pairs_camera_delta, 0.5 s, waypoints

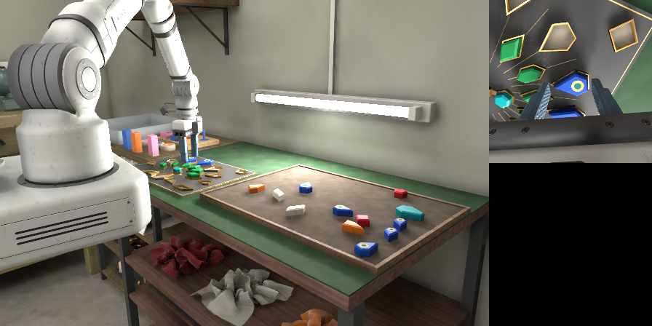R -179 -25 1307, 2 96 27, 37 -26 89, 58. Base. Camera 355, -3 -96 -27

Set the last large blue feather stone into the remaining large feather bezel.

position x=+68 y=-19 z=-70 rotation rx=+0.2 ry=+1.0 rz=+0.2 grip=+6 | base forward=+0 left=+0 turn_left=+0.0
